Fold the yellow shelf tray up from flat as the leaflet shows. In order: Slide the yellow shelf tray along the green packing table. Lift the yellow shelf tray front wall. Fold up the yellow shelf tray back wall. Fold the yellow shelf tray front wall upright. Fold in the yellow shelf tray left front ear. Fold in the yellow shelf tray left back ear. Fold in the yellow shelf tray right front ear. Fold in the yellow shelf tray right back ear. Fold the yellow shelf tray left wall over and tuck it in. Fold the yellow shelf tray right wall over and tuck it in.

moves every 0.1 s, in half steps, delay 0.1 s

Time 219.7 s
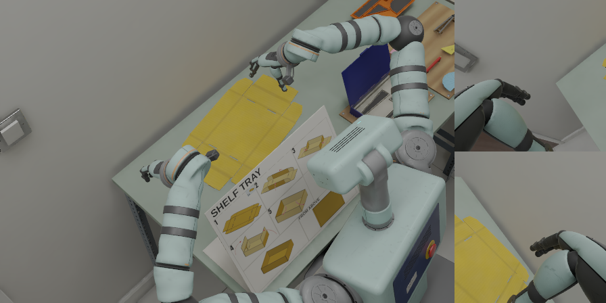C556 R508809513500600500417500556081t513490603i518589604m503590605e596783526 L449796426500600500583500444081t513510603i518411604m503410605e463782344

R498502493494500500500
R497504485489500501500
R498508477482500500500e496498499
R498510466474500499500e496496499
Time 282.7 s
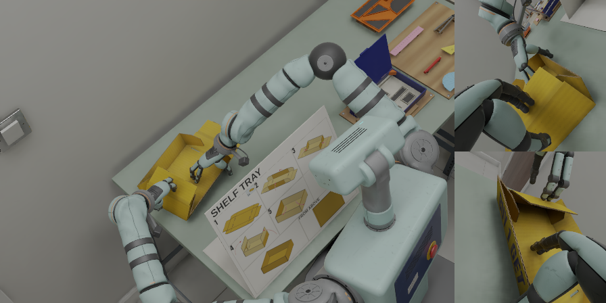C556 R469866474510599493401509487081t511493603i518590604m503598604e545780502 L437855451499597526448522417048t513485604i519423606m503427607e455832358

Rm501499501 L504506501i500501500m501509498
Rt502498501i500497501m499489503 L504512501i500505500m501509498
Rt502502501i500494502m499485504 L503518503i500508500m500505499
Rt502505501i500493502m500484504 L502518501i500511500
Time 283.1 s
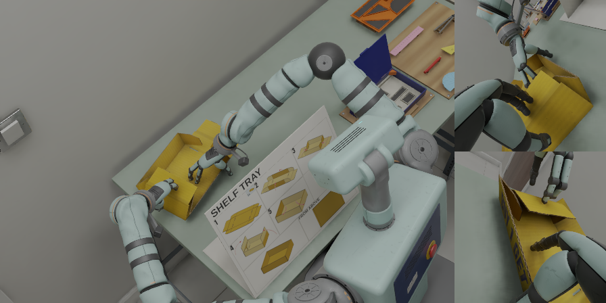C556 R469867474510599493401509487081t511491603i518588605m504603601e544780502 L438857451499597526448522417045t513485604i519422605m504435605e455832358

Rt501503501i500497501m500485504 Li500512500
Li499509499
Li499510499m500503500
Rt500501500 Li499510499
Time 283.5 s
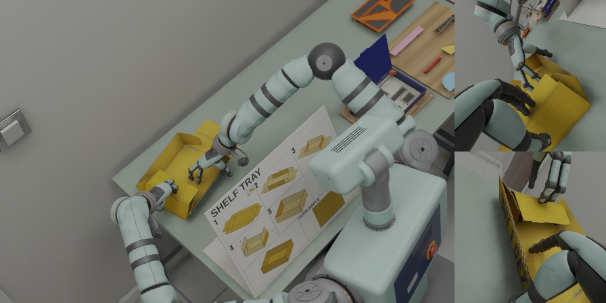C556 R468867474510599492401509486081t513492604i517584606m503600602e544780502 L438858451499597526448522418040t513485604i518430605m503435605e455833358

Rt500501500 L497498497i499510500m500503500
Ri500498501m500486504 L495478493i500510500
L494472492
Ri500499500 Li500505499m500499500
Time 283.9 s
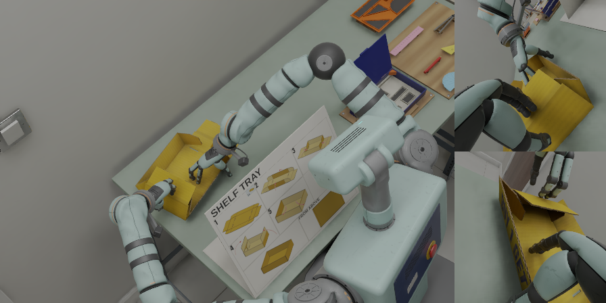C556 R468866474510599492401509486081t513493604i517584606m503595603e544780502 L437855450499597526448521417034t513485604i518440605m503437605e455832358

L502500501i500501500
L503512505i500498500
Rt500499500 L505518507i500495501
Rt500497499i500506498m501495502 L505522504i500494501
